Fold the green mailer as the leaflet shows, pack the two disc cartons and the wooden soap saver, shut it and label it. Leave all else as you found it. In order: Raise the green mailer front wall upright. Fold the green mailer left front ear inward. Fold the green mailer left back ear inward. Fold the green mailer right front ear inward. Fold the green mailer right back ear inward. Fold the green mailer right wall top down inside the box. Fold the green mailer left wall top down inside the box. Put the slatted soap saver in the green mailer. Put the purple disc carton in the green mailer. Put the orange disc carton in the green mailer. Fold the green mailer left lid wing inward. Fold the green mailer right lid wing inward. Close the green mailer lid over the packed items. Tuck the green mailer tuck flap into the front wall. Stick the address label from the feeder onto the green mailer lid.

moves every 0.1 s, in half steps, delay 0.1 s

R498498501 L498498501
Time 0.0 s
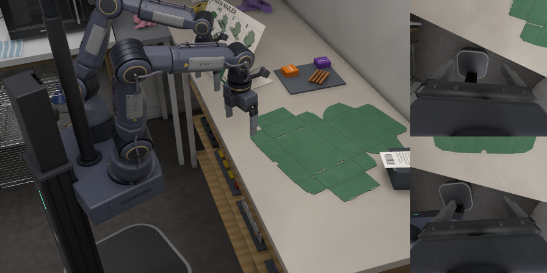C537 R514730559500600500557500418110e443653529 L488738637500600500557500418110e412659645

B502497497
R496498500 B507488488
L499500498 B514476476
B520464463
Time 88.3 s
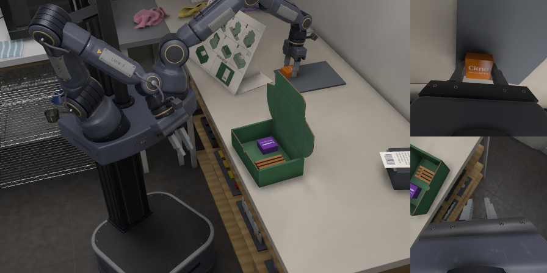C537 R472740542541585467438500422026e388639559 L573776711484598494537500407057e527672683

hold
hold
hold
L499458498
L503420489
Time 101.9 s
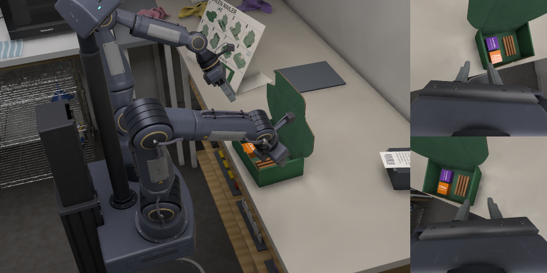C537 R538741528528585546562521424041e460658467 L510741613550585481497480402040e410659617

R500536500e498540501 L497536499e497542499
R498528501e493544499 L497528499e493544499
R497512499e495526498 L498512501e495528498
hold
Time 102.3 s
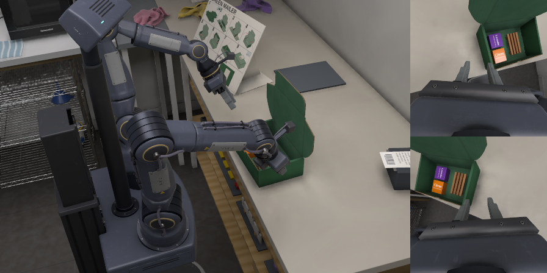C537 R538748529528585546562521424041e459667467 L510748613549585481497479402040e409668617

hold
hold
hold
R526464497512486509500 L510478510494510497500
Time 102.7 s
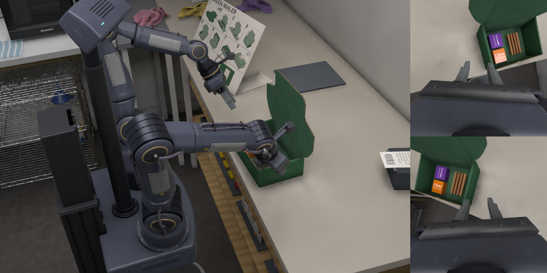C537 R539747528528585546562521424041e459668466 L510747613550585481497480402040e409669617

R551430498525476521500 L520458521489522492500
R551432502527486538500 L527454524488528491500
R536452508521504552500 L527460520492530493500
R523466513514516560500 L526466515497530495500
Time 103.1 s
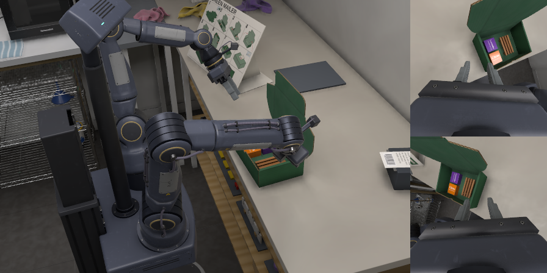C537 R547736529506580560562544435041e469669467 L514740617549581467481473406040e412668617

R518472513508520561500 L525472512502530495500
R514474513506522562500 L524476507504532495500
R512476514507522560500 L523480506507532496500
R512478514507522560500 L523482506509530495500
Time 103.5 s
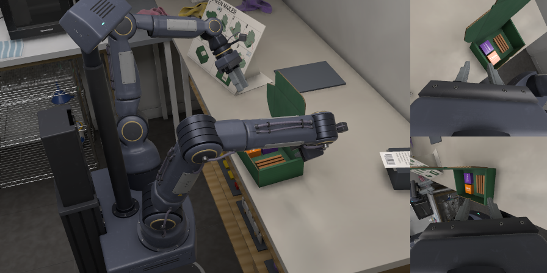C537 R551730531481573566526568432041e487673470 L520734619543580458459476412040e422668619

R512478514505522561500 L522484504510530497500
R512478514505524561500 L522486504510530497500
R515476515505524559500 L522488504510530497497
R515476515505522559500 L520488503510530497500
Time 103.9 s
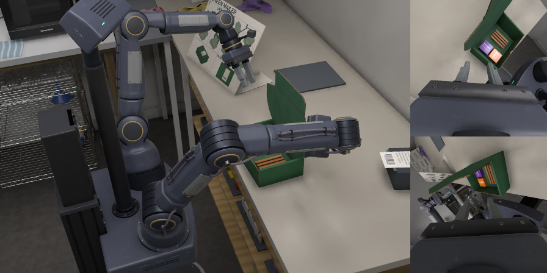C537 R554726534464558573482573434041e499679473 L526731621535582455440483422040e431669620

R515476515505522561500 L520488503511530499500
R515478515505524561500 L522488502511528499500
R517476514505524561500 L522488504511530499500
R517476514505522559500 L522488502510530497500
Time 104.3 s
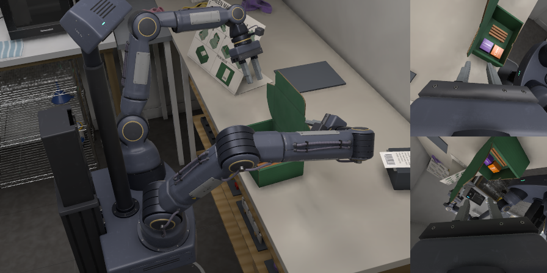C537 R558721538456537582442558442041e508685474 L530729621526585454424489436037e440671622

R519474515505524561500 L522488504512530496500
R519476515505524559500 L521490505512528496500
R519476515505522559500 L520488503510528497500
R521476514505522559500 L521490505511528499500
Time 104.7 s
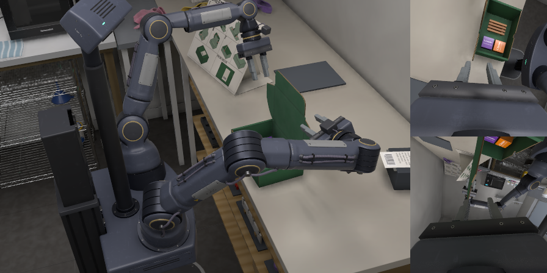C537 R563716541459515590414527456041e511688474 L535727622518588457412495453037e449674622

R520478512504522554500 L520490503511526499500
R511488508502514533500 L512494501506518499500
R502492504501506515500 L503494501
L499498503
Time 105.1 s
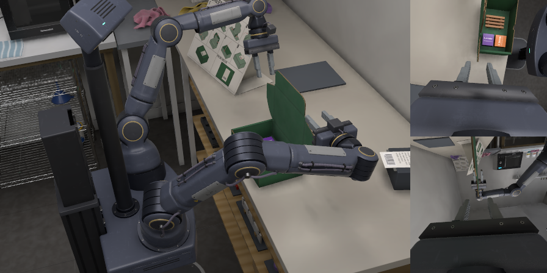C537 R566713543468501595405499468041e512689473 L539725623512591459405498468037e457678622

hold
hold
R498500501500500500500
R497500506500500500493 L497502499500500500495
R485498535 L499522489
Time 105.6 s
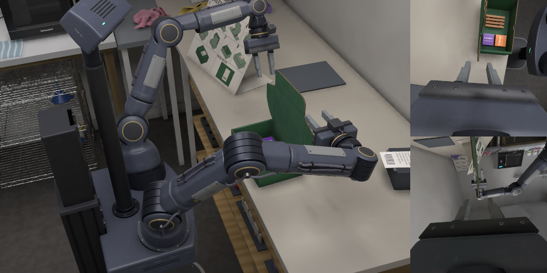C537 R566713543468500595405498468041e512689473 L539725623512591459405498468037e458678622

R472498570500498500487 L499546482500498500491
R466498589 L499556478e497494490
R468500583500498500472 L498554479500498500472e500496491
R479498550 L499532485
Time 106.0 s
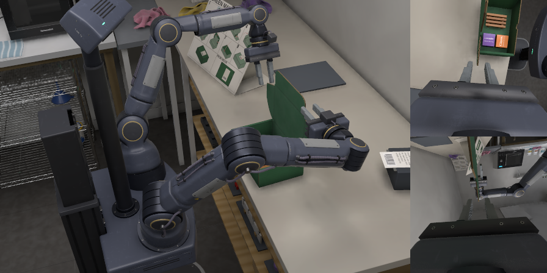C537 R562713555467500594406498467028e511687476 L539733620512591459406498467028e457677622

R490498519
hold
R493500499502500492500 L498500496
R482502496515500460500
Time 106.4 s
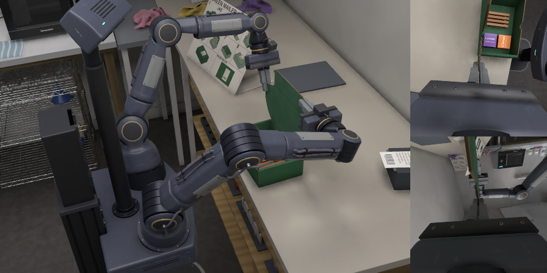C537 R560713561467500594406498467002e511686478 L540737618512591460406498467002e457677621

R467506490527500424500
R462514489533498405500
R465520489534498402500 L498500496500500500500
R470528491533498401500
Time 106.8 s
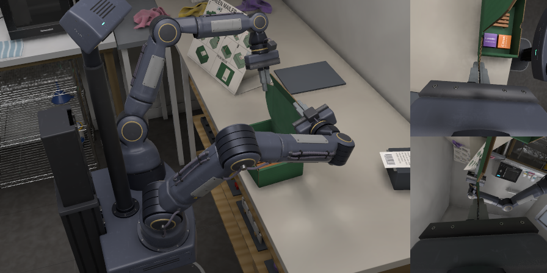C537 R555714560467499595415545471002e508684475 L539737618513591460406499467002e457677621

R473534492535500397500
R479538495534500400500
R485540497534500400500
R494542501532500399500
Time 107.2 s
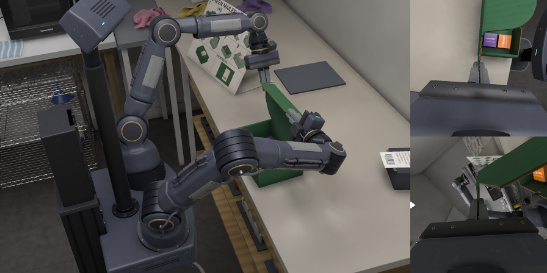C537 R550720558467499594467594489002e507685471 L540737618513591460406499466002e457677621

R501540502533500401500
R507540505534500400500
R513536507534502400500
R521532509534502400500
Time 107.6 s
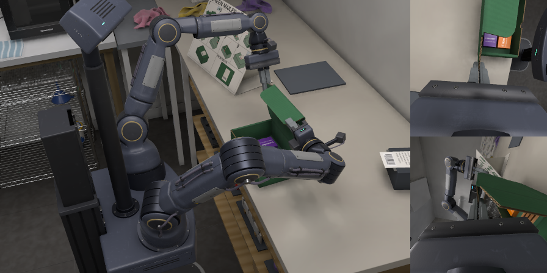C537 R550728558466499594537592514002e511690468 L540737618513591460406499466002e457677621

R522526511531502410500
R505506504510502472500
R485486497485502540500
R477474494473500576500
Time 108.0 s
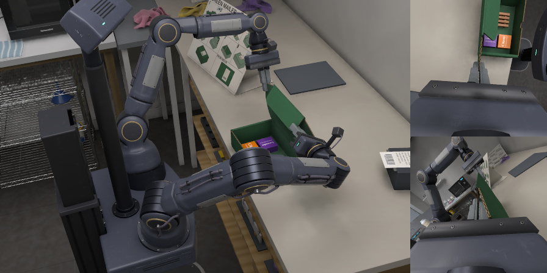C537 R554733559466500594576559527002e515695467 L540737618513591460406499466002e456677621

R479470495469500582500
R485468497470500584500
R487466498470500584500
R493464499470500584500
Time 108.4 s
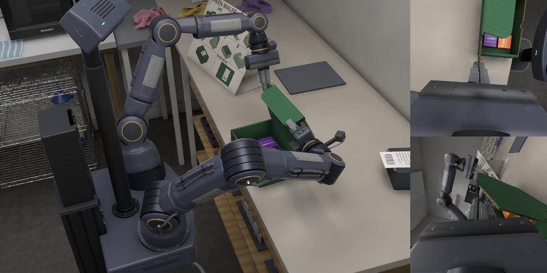C537 R550728558467500594531594511002e510689468 L540737618513591460406499466002e456677621

R496466502472500579518
R498476501482500551500
R496490502493500520500
hold
